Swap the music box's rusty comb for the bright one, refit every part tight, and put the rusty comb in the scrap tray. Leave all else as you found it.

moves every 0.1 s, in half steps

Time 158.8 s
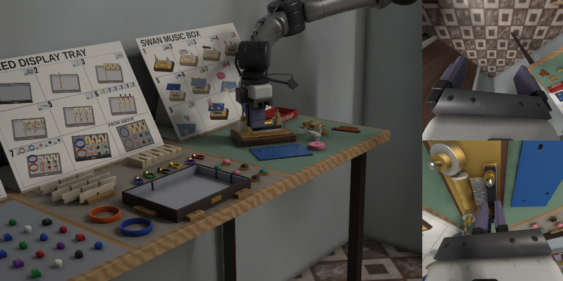C517 R525608635500600500538500407011e553546710 L674565607500600500401500513094e755528617

hold
hold
hold
hold
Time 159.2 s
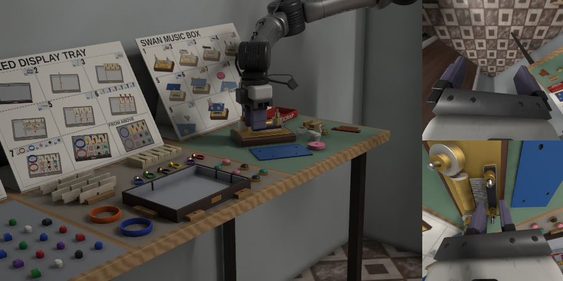C517 R525608635500600500538500407026e553547710 L674565607500600500401500513094e755528617

hold
hold
R500486500
R500470500
R498450500
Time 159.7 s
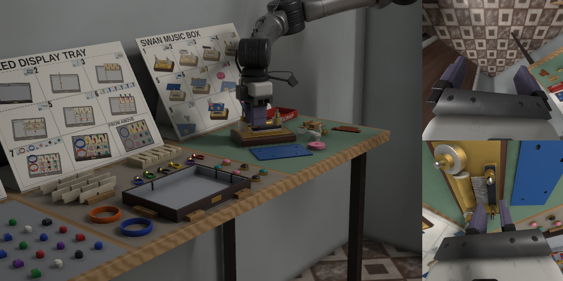C517 R525605635500600500538500407026e553545711 L674565607500600500401500513094e755528617

R500438498500500500540
R505444493500502500540
R513460483500504500540
R525484464500508500540
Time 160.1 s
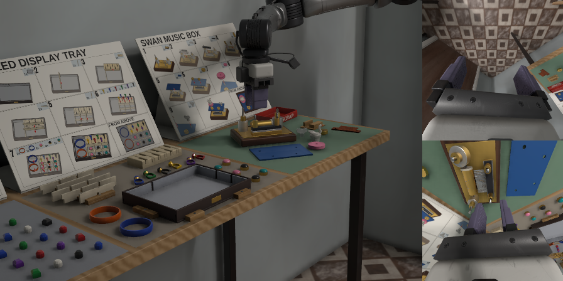C517 R526594633500600500536500407034e552542711 L674565607500600500401500513094e755528617

R539506445500512500540
R547530435500514500540
R547546435500514500540
R538560449500510500533
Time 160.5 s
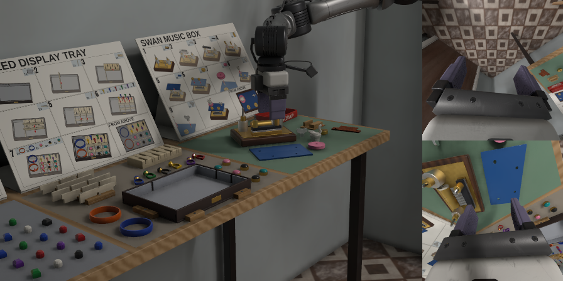C517 R535599620500600500527500404070e556549699 L674565607500600500401500513094e755528617

R525564464500508500500
R512554481
R505536493
R500518498
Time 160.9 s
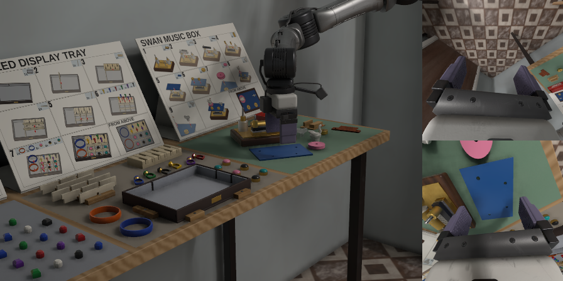C517 R539610615500600500524500403094e560554693 L674565607500600500401500513094e755528617

R500506500
hold
hold
R500524500
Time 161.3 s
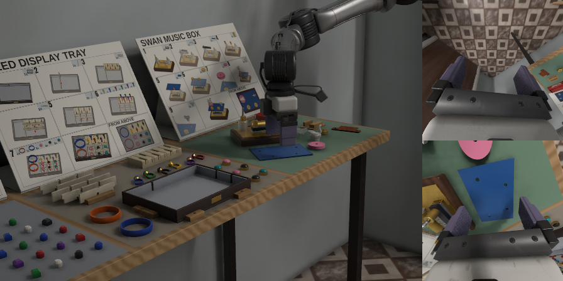C517 R539612615500600500524500403094e560555693 L674565607500600500401500513094e755528617

R500548500e509512492
R502544500
R500524500
R498510500
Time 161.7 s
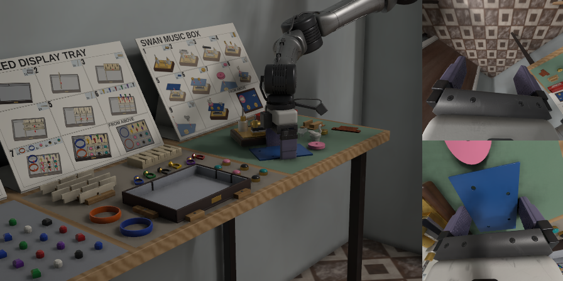C517 R539620615500600500524500403094e562557692 L674565607500600500401500513094e755528617

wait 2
R500500500500500500460
R500500500500500500460
R500500500500500500460
hold
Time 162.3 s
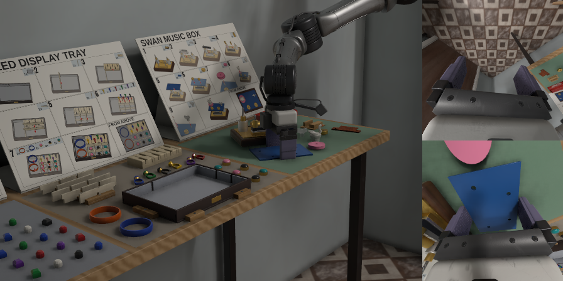C517 R539620615500600500524500403090e562557692 L674565607500600500401500513094e755528617

R500500500500500500490
R500500500500500500490
R500500500500500500490
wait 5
R500484500
R500464500
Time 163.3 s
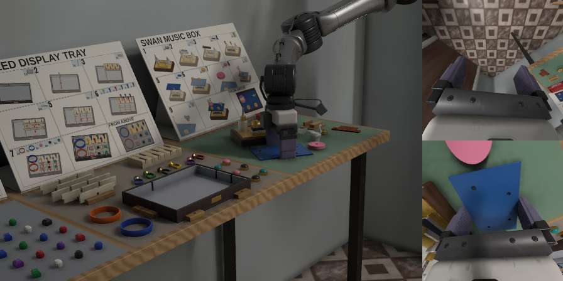C517 R539619615500600500524500403089e562557692 L674565607500600500401500513094e755528617

R498440502
R496420509
R491412526
R484416548
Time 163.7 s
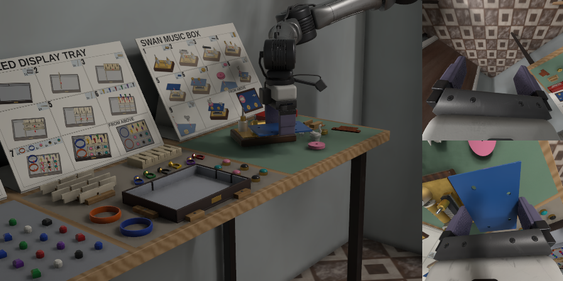C517 R538602618500600500524500403089e557550697 L674565607500600500401500513094e755528617

R477436573
R474458587
R472484590500498500500
R475502583
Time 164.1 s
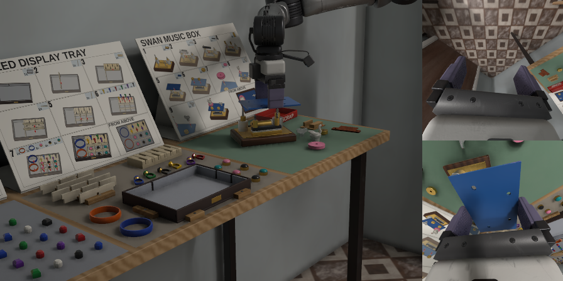C517 R533593635499600500524500403089e551541715 L674565607500600500401500513094e755528617

R482514561
R489518535
R495512513
hold
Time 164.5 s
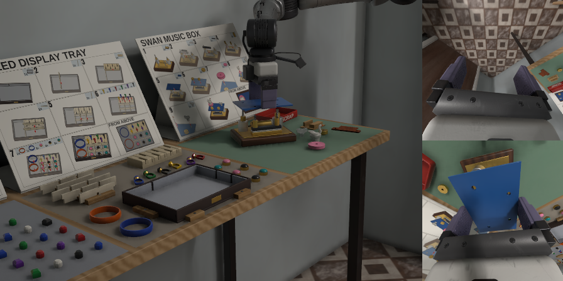C517 R530596644500600500525500403089e550536722 L674565607500600500401500513094e755528617

hold
hold
R500504502
R500510502
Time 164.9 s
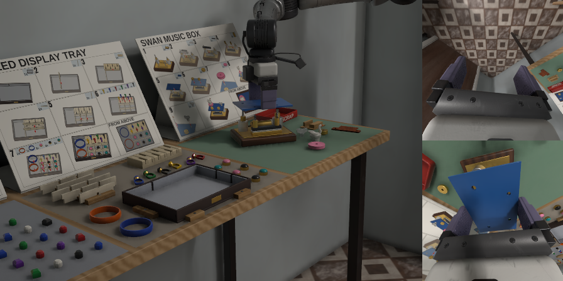C517 R530596644500600500524500403089e550536722 L674565607500600500401500513094e755528617

R500516500
R500518500
R500512500
hold
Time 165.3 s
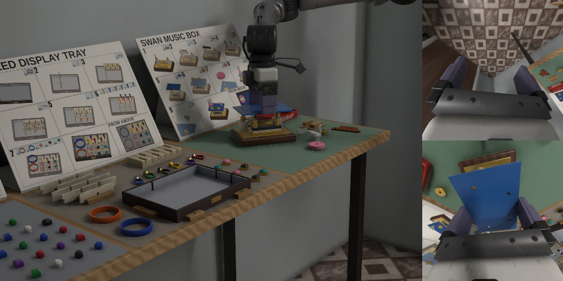C517 R530599644500600500525500403089e550537722 L674565607500600500401500513094e755528617

hold
hold
R500510500
R500518500
R500514500
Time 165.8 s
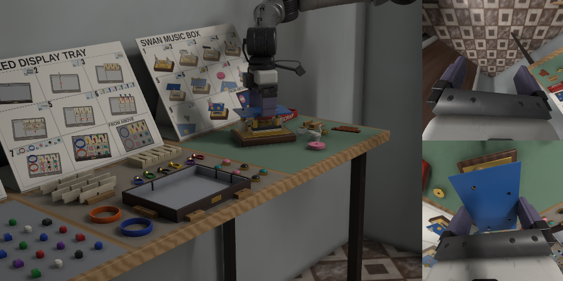C517 R530601644500600500524500403089e550538722 L674565607500600500401500513094e755528617

hold
hold
hold
R500502500
R500506500
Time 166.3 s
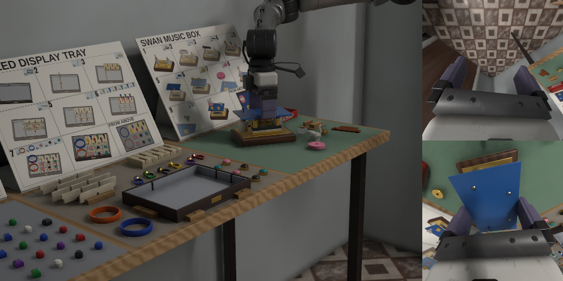C517 R530602644500600500524500403089e550538722 L674565607500600500401500513094e755528617

R500510500
R500510500500498500510
R500506500
hold
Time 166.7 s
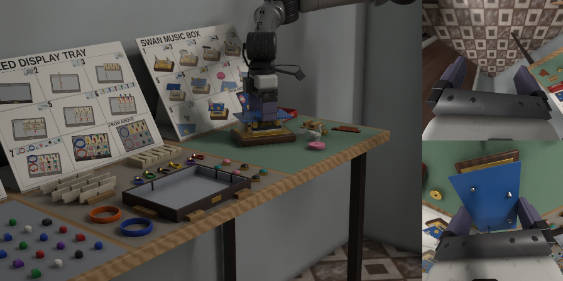C517 R530604644500600500525500403094e550539721 L674565607500600500401500513094e755528617

hold
hold
hold
R500484500
R500468500500502500460
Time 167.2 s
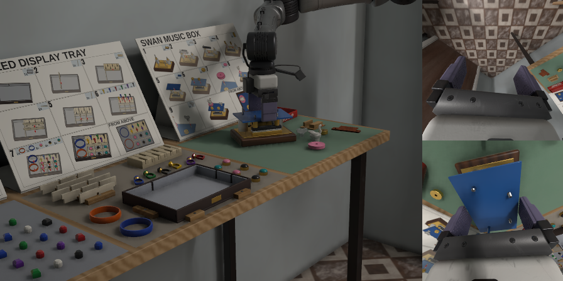C517 R530604644500600500525500403094e550538722 L674565607500600500401500513094e755528617

R500456502500508500460
R500456508502516500460
R498470519500540500500
R498486529500566500500
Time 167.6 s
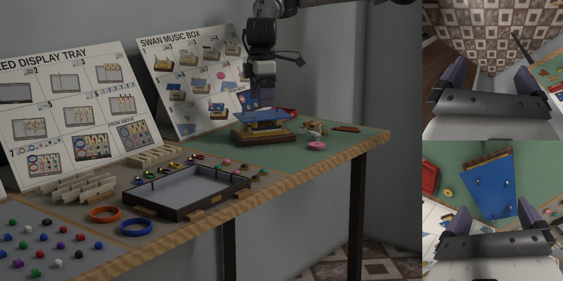C517 R530594646500600500509500400085e550534725 L674565607500600500401500513094e755528617

R496498540500582498460
R497502544500590498460
R497504544500596500468
R497508542500596500500
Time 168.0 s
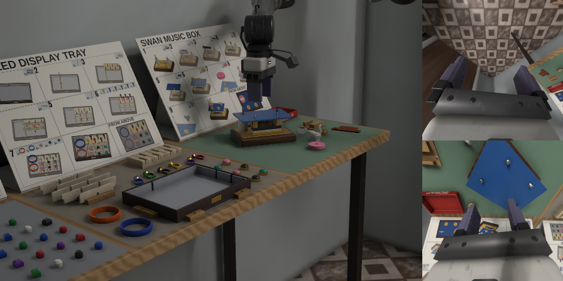C517 R529594655500600500445500416054e549527732 L674565607500600500401500513094e755528617

R497510544500594500500
R497510544500594500500e502472528
R497512544500596498500
R497512542500596498500
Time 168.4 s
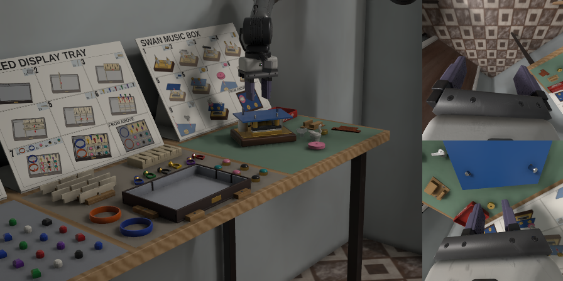C517 R529597665500600499403500474035e550520738 L674565607500600500401500513094e755528617

R495514544502594500500
R497516544502594500500
R498516539500588500500
R497518535500580500500
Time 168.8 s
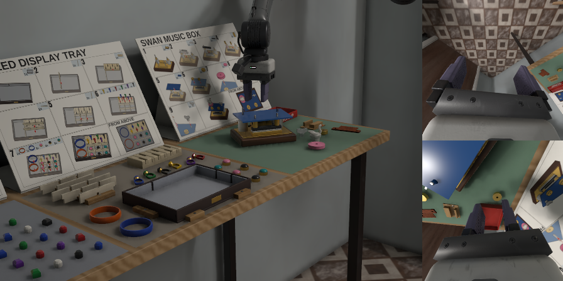C517 R528600674500600500410500543035e551514742 L674565607500600500401500513094e755528617

R498518527500560500500
R498516517500536500500
R500510508500518500500
hold
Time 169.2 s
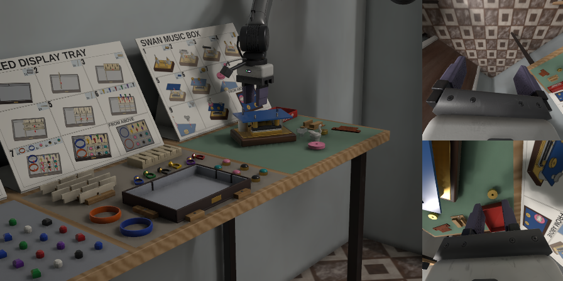C517 R528603678500600500428500570035e552513743 L674565607500600500401500513094e755528617

hold
hold
R500524500
R500546500
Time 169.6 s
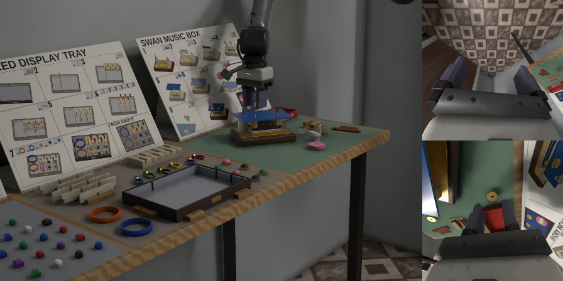C517 R528607678500600500428500570035e551514742 L674565607500600500401500513094e755528617

R500556500
R500554500
R500540500
R500524500
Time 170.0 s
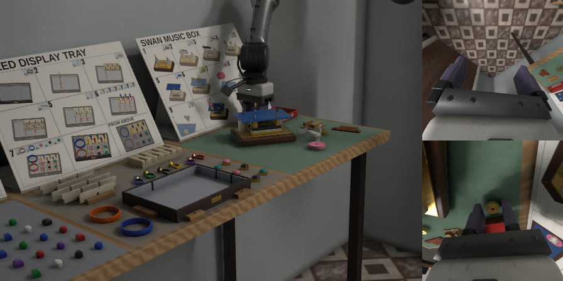C517 R528617678500600500428500570035e550520739 L674565607500600500401500513094e755528617

R500516500
R500514500
hold
hold
